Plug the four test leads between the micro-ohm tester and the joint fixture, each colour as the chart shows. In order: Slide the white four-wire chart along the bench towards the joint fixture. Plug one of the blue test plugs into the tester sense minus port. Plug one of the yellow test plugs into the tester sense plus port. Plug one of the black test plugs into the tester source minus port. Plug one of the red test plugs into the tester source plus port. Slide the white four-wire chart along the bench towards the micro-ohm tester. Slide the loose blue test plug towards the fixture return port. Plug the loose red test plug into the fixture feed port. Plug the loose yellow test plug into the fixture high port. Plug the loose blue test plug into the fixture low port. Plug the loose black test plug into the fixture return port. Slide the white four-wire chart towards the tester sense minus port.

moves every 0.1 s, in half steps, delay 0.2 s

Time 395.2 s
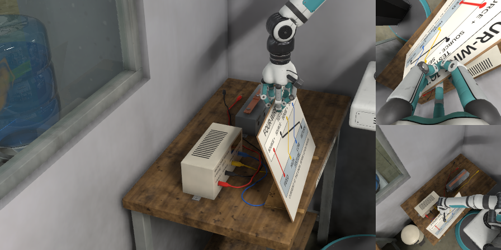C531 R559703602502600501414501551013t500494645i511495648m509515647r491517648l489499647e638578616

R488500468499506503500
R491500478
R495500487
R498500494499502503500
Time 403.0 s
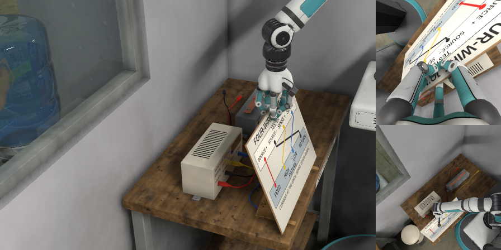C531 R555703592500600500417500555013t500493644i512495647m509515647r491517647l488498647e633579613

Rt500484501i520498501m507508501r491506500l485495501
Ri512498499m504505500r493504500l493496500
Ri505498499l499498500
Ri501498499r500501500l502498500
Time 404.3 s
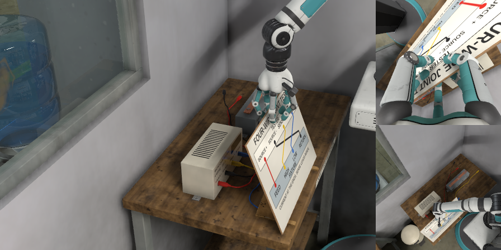C531 R555703592500600500417500556043t500471647i528491647m517524646r483523646l472491647e634579613

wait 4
R503496501
hold
R501494502
R501490502
R503484501
R503476501
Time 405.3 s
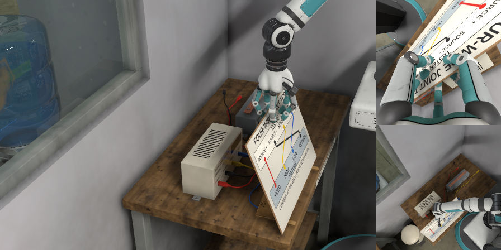C531 R555703592500600500417500555043t500471647i528491647m517524646r483523646l472491647e634579614

R503470501
R503470501501498502500
R504476500502492506500
R507484502504486509500
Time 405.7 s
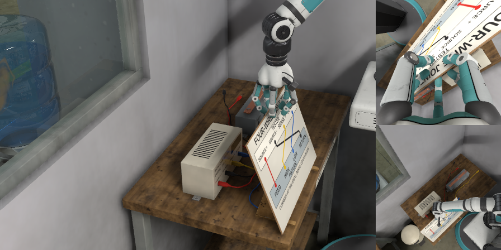C531 R555698592500600500417500555043t500471647i528491647m517524646r483524647l472491647e637578614

R507486502507482512500
R508484503508478514500
R507484506508474516500
R509486512511472517500
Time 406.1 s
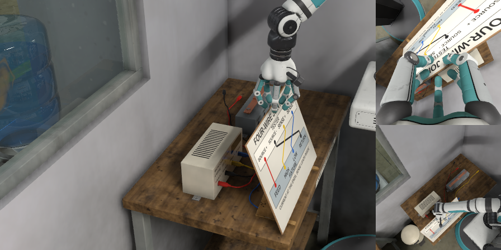C531 R555694592494600503412493547043t500471647i528491647m517524646r483524647l472491647e642577615

R510488515514470518500
R510490520514470518500
R509494524513470516500
R509498529515470516500
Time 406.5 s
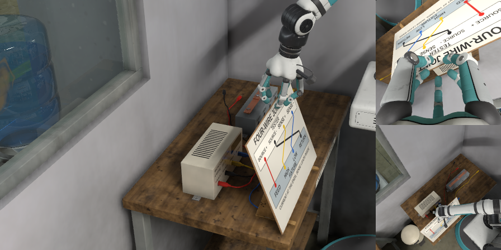C531 R556691594480598508406478527043t500471647i528491647m517524646r483524647l472491647e651577618

R511500532517470515500
R511500534517470515500
R509502535517470515500
R500500532516470513500
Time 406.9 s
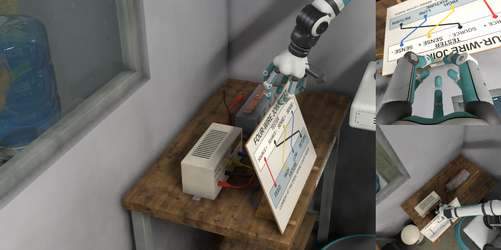C531 R558691600466593513406465502043t500471647i528491647m517524646r483524647l472491647e660577621

R481494529516470513500
R467490526518470514500
R463488527518470514500
R465490531518470512500
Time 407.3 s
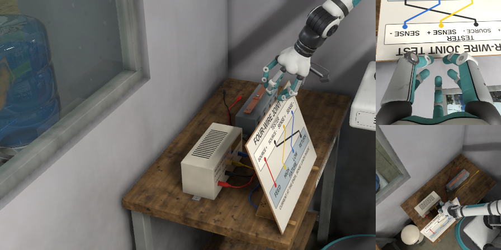C531 R557690607453587514413457475043t500471647i528491647m517524646r483524647l472491647e666577623

R467492537520472512500
R469496547521472511500
R469500557521472509500
R473506573514478508500
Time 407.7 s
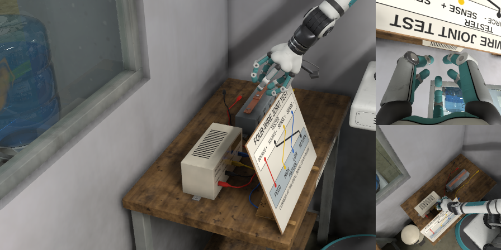C531 R548688613442580515426455450043t500471647i528491647m517524646r483524647l472491647e664577621

R479516590502492506500
R490530601491506504500
R501544601481516501500
R513554594478516500500
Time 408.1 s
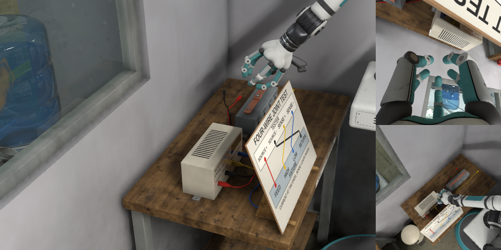C531 R542692631436576512436456437043t500471647i528491647m517524646r483524647l472491647e657577619

R525562585484504498500
R534568570493490494500
R540566553501478491500
R546562536503470490500
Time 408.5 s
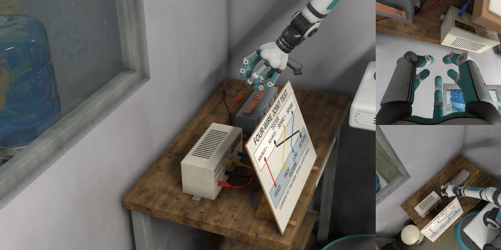C531 R544703648437577507432449446043t500471647i528491647m517524646r483524647l472491647e646577622

R550558519501468491500
R555556509498466490500
R556552500494466491500
R546540497495472493500
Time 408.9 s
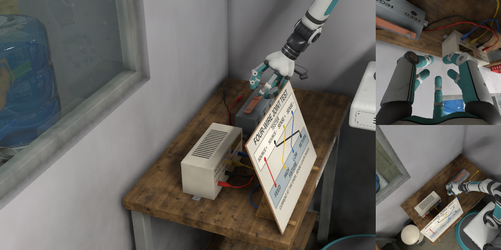C531 R554717656442581494442454433043t500471647i528491647m517524646r483524647l472491647e635579631

R523518498497486497500
hold
R502498499
hold
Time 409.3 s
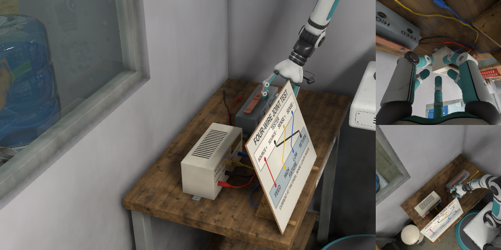C531 R563726655448583480454453425043t500471647i528491647m517524646r483524647l472491647e630582638

R512506497499494498500
R532522489495480498500
R544532485490470497500
R542534486489466498500
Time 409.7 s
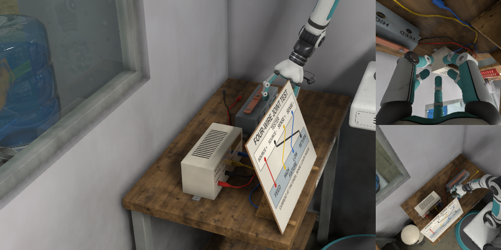C531 R564726654449584479455454424043t500471647i528491647m517524646r483524647l472491647e630582639

R531532492487466501500
R519534503488466503500
R507536512491466504500
R503536514491464506500
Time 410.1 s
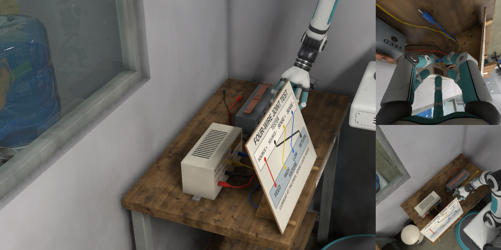C531 R572733651457581461474448419043t500471647i528491647m517524646r483524647l472491647e624587649

R503534512491464506500
R504532511492466507500
R504530509492466507500
R504530509494464507500
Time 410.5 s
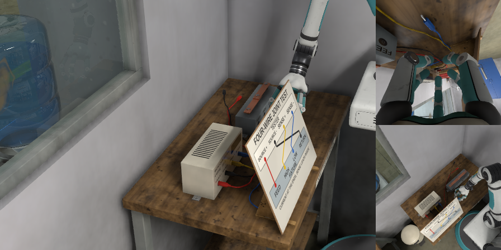C531 R573741653467577445498441419043t500471647i528491647m517524646r483524647l472491647e616597662

R501528508495466504500
R500526506495468504500
R501522504496472506500
R501518502495476504500
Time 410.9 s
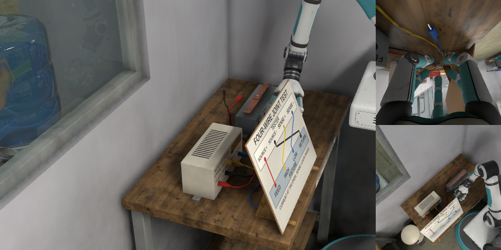C531 R574749655481572433524437426043t500471647i528491647m517524646r483524647l472491647e609609671

R500514500497482503500
R500510500499486503500
R502504499500492500500
R502500499500496500500
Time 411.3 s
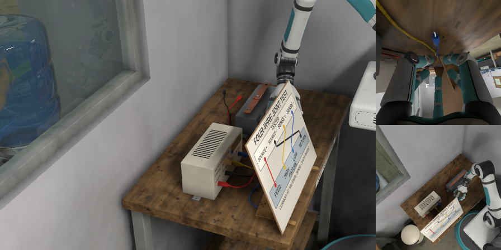C531 R574752655490569429537436432043t500471647i528491647m517524646r483524647l472491647e605614673

hold
hold
R501514497500502500500
R500528494500504500500
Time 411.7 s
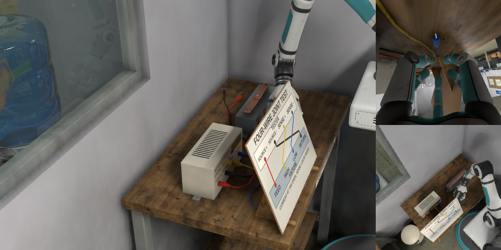C531 R574753655493569428540436434043t500471647i528491647m517524646r483524647l472491647e604615673

R500536494500504500500
R500538496500504500500
R501532497
R501522497
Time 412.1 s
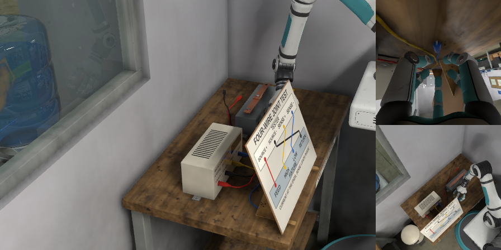C531 R574758654491569428539436434043t500471647i528491647m517524646r483524647l472491647e602619675

R502512499
R503506501t500501500i498501500m499499500r501499500l502500500
R503506503t500503501i494502500m497496500r503496500l505501500
R503506503t500505501i491503500m495494500r505493500l508503500
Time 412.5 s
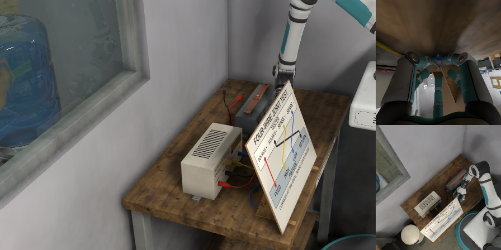C531 R573764654490569428538436433041t500474645i528491647m517524646r483524647l472491647e601624677

R503506503t500507502i490503500m494492500r506491500l510503500
Rt500508501i488503499m493491500r507490500l511504500
R504504500t500509501i492500499m493490500r507491500
R505504502t500505500i490499498m497496500r504495499l506502499
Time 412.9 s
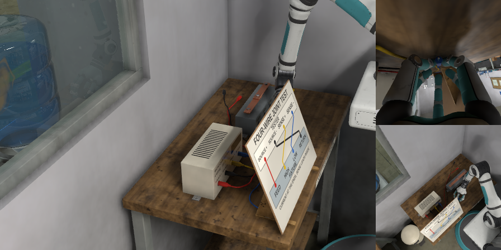C531 R573765655490569428538436433027t500480646i522495648m513519647r487518647l479493647e601625677

R503504503t500504500i490498498m497496500r503496500l505501500
R503504503t500506497i486498494m496494496r504494496l508502496
R505504502t500512493i476501488m490486490r510486490l517505490
R505504502t500516490i470502483m487482486r513482485l521507485
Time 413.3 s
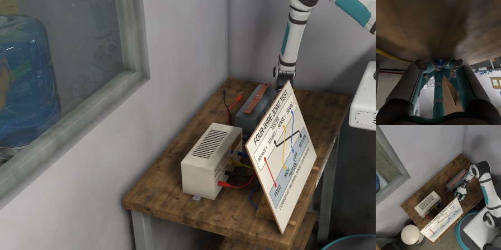C531 R574766656490569428538436433011t500487647i520501649m508511647r493510647l487496647e601625678

Rt500513492i474500486m490486489r510486489l517506489
R503502501t500512494i477498488m491487491r509487491l514505491
Rt500511494i479498489m492488491r508488491l513505491
Rm492488492r508489492l513505492
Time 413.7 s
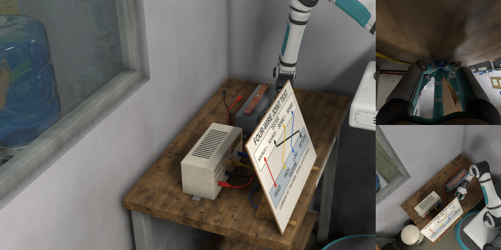C531 R574766656490569428538436433004t500489646i517504647m506509645r495507645l492497645e601626678

Rt500509495i481497491m493490493r507490493l511504493
Rt500508496i482496492m494491494r506491494l510504494
R503498501t500507496i483496492r506492494l509504494
R503494501i484496493m495492495r505493495l508503495
R504490505t500506497i485495494m496494496l507503496
R504486509i486496494r504494496
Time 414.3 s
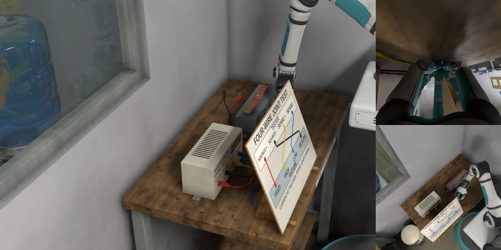C531 R574766656490569428538436433004t500489646i517504648m506508645r495507646l491496646e601626678

R503486514t500505497i487497494m497496497r504495496l507503496
R505486517t500504498i490496496m498498499r503497498l504502498
R505490517t500503498m499499499r502498498l503502498
R504494516
